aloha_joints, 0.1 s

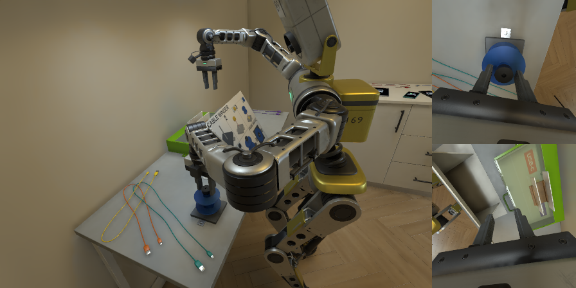R joints 130 38 -111 88 -59 97 -20, 451 -200 327, 0 0 -100, 91 -41 0, 40. L joints 93 61 -100 119 -92 84 -54, 381 242 102, 0 0 -100, -93 37 0, 43. Torso joints 383. Base. Camera 184 752 575, 24 -84 -49, -97 -22 -10
[1.631, 1.063, -1.737, 2.069, -1.599, 1.461, -0.940, 0.39, 2.277, 0.672, -1.933, 1.542, -1.037, 1.694, -0.346, 0.36, 0.383, 0.000, 0.000, 0.000]

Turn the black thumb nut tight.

[1.614, 1.064, -1.716, 2.068, -1.602, 1.470, -0.470, 0.39, 2.277, 0.672, -1.932, 1.542, -1.036, 1.694, -0.347, 0.36, 0.383, 0.000, 0.000, 0.000]
